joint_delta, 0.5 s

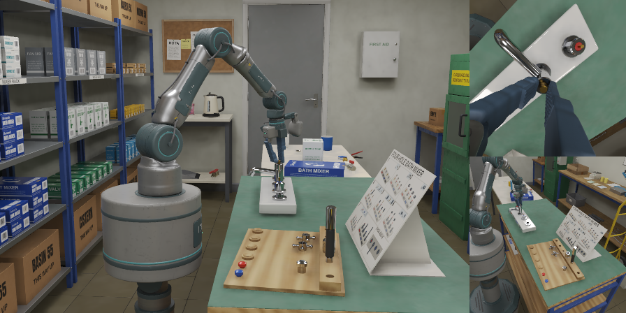R joints -43 29 102 -2 42 101, 454 389 154, 11 7 -99, 83 54 13, 18. Torso joints 174. Base. Camera 395 -1672 528, -6 98 -17, 100 6 0

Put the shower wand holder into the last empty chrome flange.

R591429552539531263525 B500500500
